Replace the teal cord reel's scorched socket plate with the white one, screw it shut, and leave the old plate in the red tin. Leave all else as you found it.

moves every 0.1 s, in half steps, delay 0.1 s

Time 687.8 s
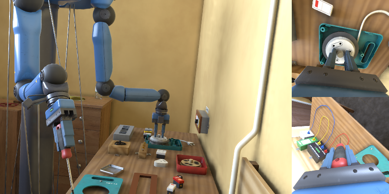C508 R449568458533582453441557558033e385543548 L526608663500600500600500498029e448543645

L473458435500484500500
L463474416500478500500
L460492406500476500500
L459500404498474501500
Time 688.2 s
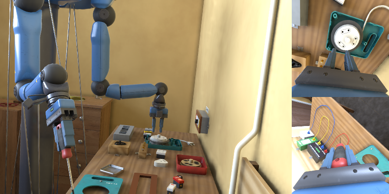C508 R449568458533582453441557558033e385543548 L521599651500600501600500509029e441544644

L460502406498472501500
L460502406498472501500
L461500403498470501500
L458500402498468501500
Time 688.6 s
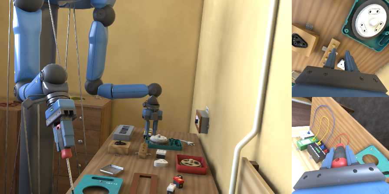C508 R449568458533582453441557558033e385543548 L512599630500600501596500529029e433543645

L458500402498466501500
L461500403498466501500
L461502403498466501500
L461502403497466499500
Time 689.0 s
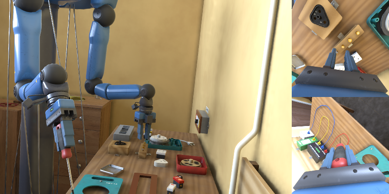C508 R449568458533582453441557558033e385543548 L503599609500600501585500552029e434543648

L461500403498466501500
L460500401498464501500
L460500401498464501500
L460500401498466501500
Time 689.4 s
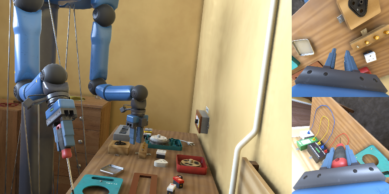C508 R449568458533582453441557558033e385543548 L494599587500600501569499573029e440544646

L460500401498466501500
L460500401498468501500
L460498401498468501500
L460498401498468501500
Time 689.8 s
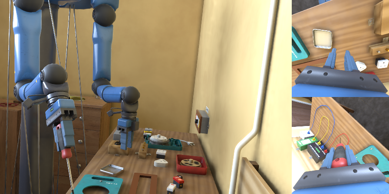C508 R449568458533582453441557558033e385543548 L485600566500600501548499588029e446543636

L461500403500470500500
L461500403500472500500
L461500403498474501500
L461510408498476501500
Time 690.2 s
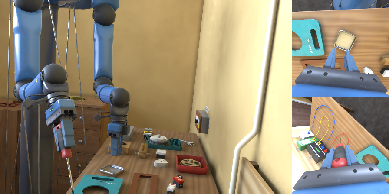C508 R449568458533582453441557558033e385543548 L476600545500600501527499596029e450540619

L465524419498478501500
L478536448498484501500
L491542478498490501500
L498528496
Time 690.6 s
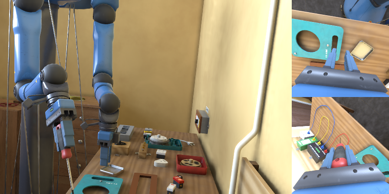C508 R449568458533582453441557558033e385543548 L468605528500600501511499599029e450534604

L500508500
L501500502
hold
hold
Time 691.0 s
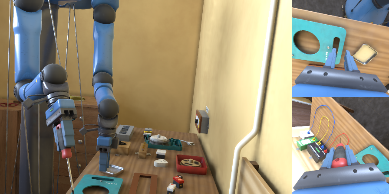C508 R449568458533582453441557558033e385543548 L468608527499600500509500600029e451533603

hold
L501518502499498498500
L501536502
L499540503
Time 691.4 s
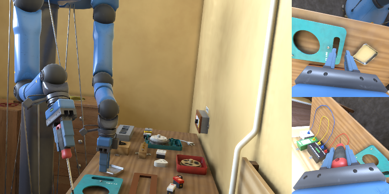C508 R449568458533582453441557558033e385543548 L468610527500600500508500600029e451533603

L500536500
L500528500
L500520500
L499512503
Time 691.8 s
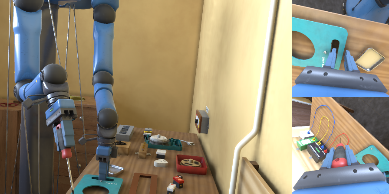C508 R449568458533582453441557558033e385543548 L468618527500600500508500600029e451532600

hold
hold
L500500500
L500500500
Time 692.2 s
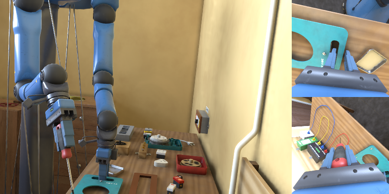C508 R449568458533582453441557558033e385543548 L468620527500600500508500600029e451532600

L500498500500500500471
hold
hold
hold
hold
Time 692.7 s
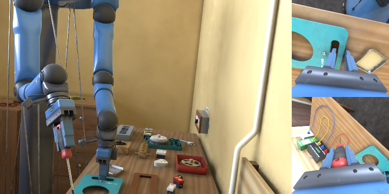C508 R449568458533582453441557558033e385543548 L468620527500600500508500600029e451532600

hold
L500500500
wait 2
L500482500
L500460500
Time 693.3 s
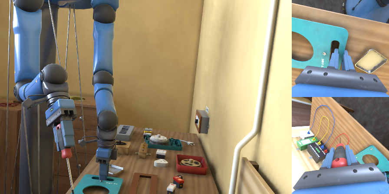C508 R449568458533582453441557558033e385543548 L468620527500600500508500600016e451532600

L500432500500502500500
L502410504500504500500
L515410524500510500500
L529426548500516500500
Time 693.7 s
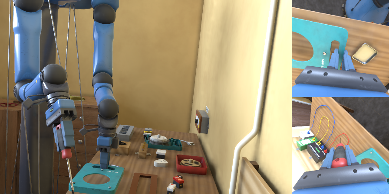C508 R449568458533582453441557558033e385543548 L468606527500600500510500600016e450534605

L543458570500520500500
L555484584500522500500
L559498591502524499500
L559500591502526499500
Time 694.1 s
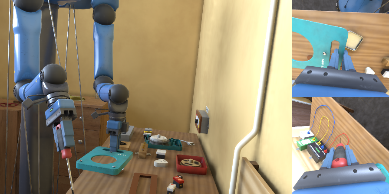C508 R449568458533582453441557558033e385543548 L477595541500600499524501597016e451539617

L559500591500528500500
L557500592500528500500
L557500592502528499500
L559500591502530499500
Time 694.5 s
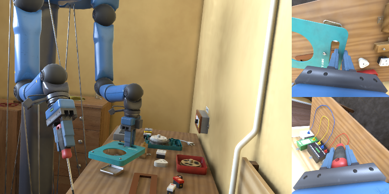C508 R449568458533582453441557558033e385543548 L490595562500600500544501590016e449542630

L558500590500532500500
L559502591499532498500
L559500591501530497500
L559500591502532499500
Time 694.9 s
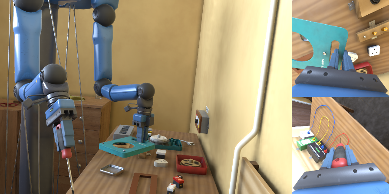C508 R449568458533582453441557558033e385543548 L503595581500600499564501577016e447543638

L559500591500532500500
L559500591500532500500
L558500590502532499500
L559500591502532499500
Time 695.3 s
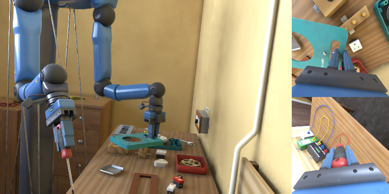C508 R449568458533582453441557558033e385543548 L516595602500600499581501559016e447543641

L559500591500530500500
L559500591500530500500
L559500591502530499500
L559498593502528499500
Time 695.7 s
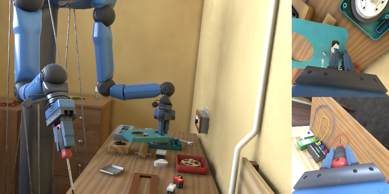C508 R449568458533582453441557558033e385543548 L528595619500600499591501541016e452543641

L559498591502526499500
L560500590500526500500
L560500590500524500500
L559500591502522499500
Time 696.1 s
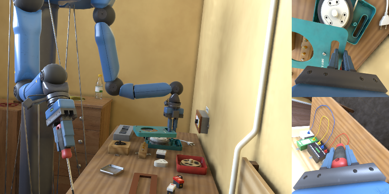C508 R449568458533582453441557558033e385543548 L542596641500600499599500517016e462541643

L554510587502520499500
L548520574500518500500
L532528549500512500500
L515534524
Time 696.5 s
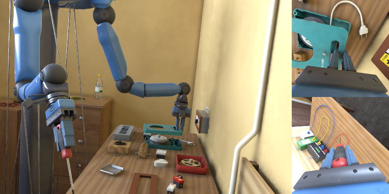C508 R449568458533582453441557558033e385543548 L553597658500600499600500503016e475537649

L504532507502502499500
L501526502
L500514500
L500504500
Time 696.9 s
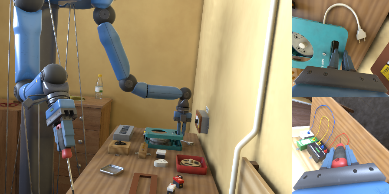C508 R449568458533582453441557558033e385543548 L556605663500600500600500499016e478536650

hold
hold
hold
L500510500499500503500
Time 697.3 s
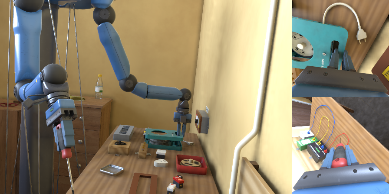C508 R449568458533582453441557558033e385543548 L556606663501600500600499499016e478536650

L500522500
L500522500
L500516500
L498512501
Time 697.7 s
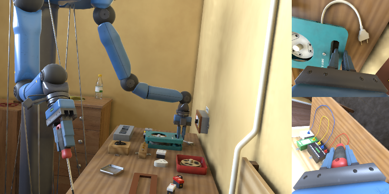C508 R449568458533582453441557558033e385543548 L556610663500600500600500499016e479535650

L498510501
L500510500
L500510500
L500508500499500498500
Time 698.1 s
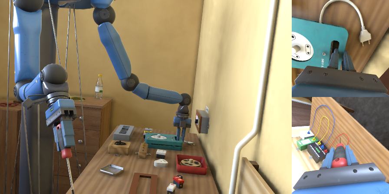C508 R449568458533582453441557558033e385543548 L556613663500600500600500499016e480535650

L499508498500500496500
hold
L500502500
hold
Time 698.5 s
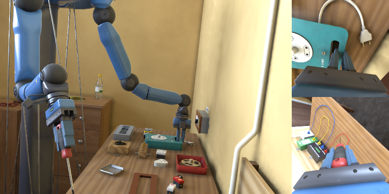C508 R449568458533582453441557558033e385543548 L556614663501600500600499498016e480535650

hold
L500500500
L500496500500500500500
L500490500499500503500
L498486501
